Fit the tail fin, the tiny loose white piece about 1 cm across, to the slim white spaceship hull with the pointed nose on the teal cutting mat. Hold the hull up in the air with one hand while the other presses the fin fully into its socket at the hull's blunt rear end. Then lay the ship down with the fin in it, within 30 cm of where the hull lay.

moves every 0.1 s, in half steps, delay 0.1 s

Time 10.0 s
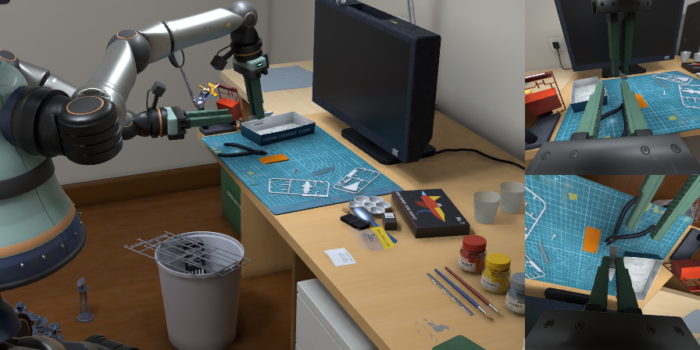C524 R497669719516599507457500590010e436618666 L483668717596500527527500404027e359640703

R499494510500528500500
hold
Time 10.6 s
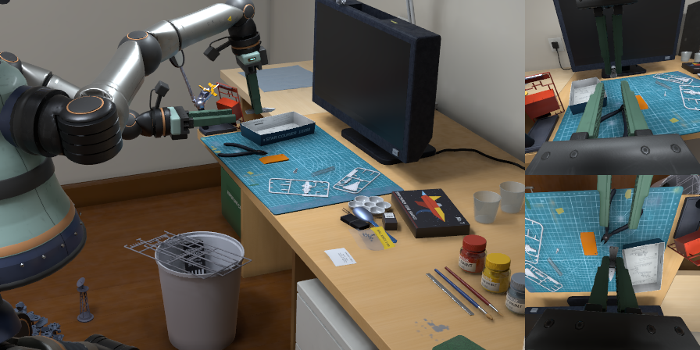C524 R497668720517599504473500596010e438619666 L484668717596500527527500404027e360640703

L530500504500500498500
L536498506e527526476
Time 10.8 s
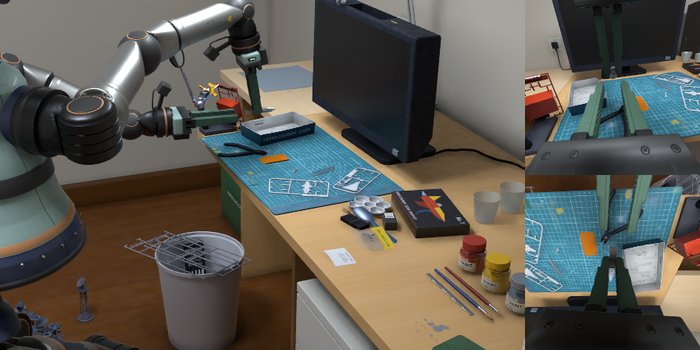C524 R497668720517599505473500596010e438619666 L487668718596500527527500404027e363642701

L536500504e526528473
L528500508e521522477
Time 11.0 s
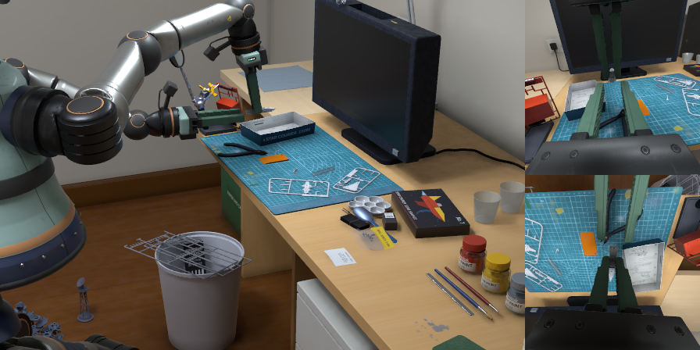C524 R497668720517599505473500596010e438619666 L491668718596499527527499404027e366645698

L520500507e517518481
L514500505e513514487
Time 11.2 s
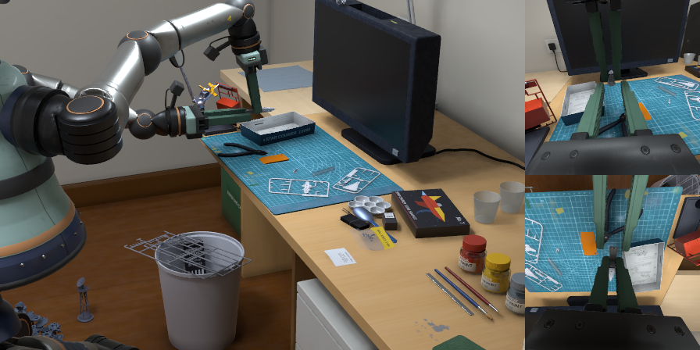C524 R497668720517599505473500596010e438619666 L493668719596499527527499404027e367646697

L508500502e506508492
hold
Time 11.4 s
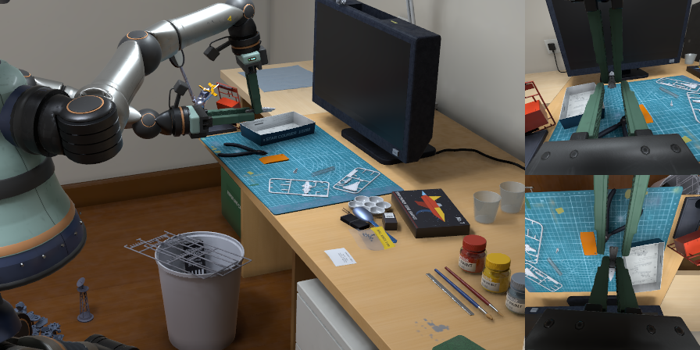C524 R497668720517599505473500596010e438619666 L495668719596500527527499404027e368648695

hold
L500498500502500500474
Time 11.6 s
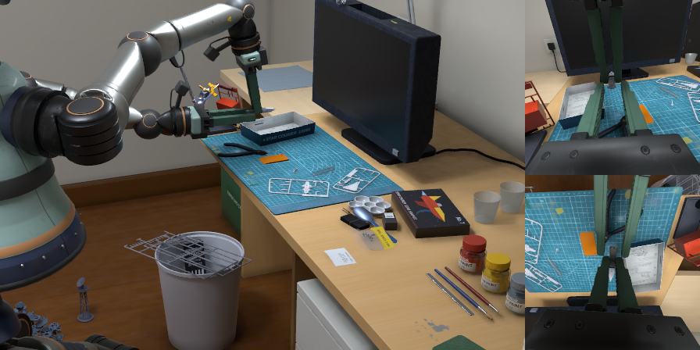C524 R497668720517599504473500596010e438619666 L495668719596500527527499404027e368648695

hold
hold
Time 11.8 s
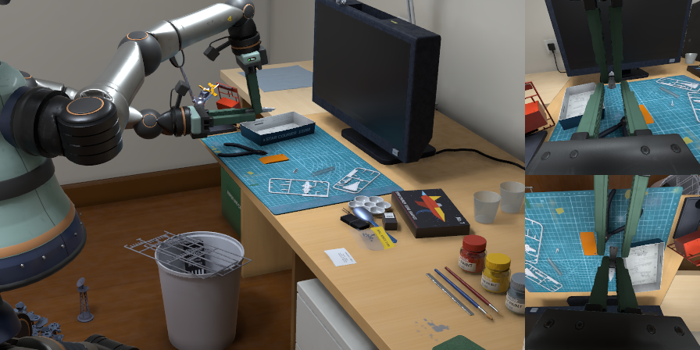C524 R497668720517599505473500596010e438619666 L495668719596500527527500404021e368648695

hold
hold
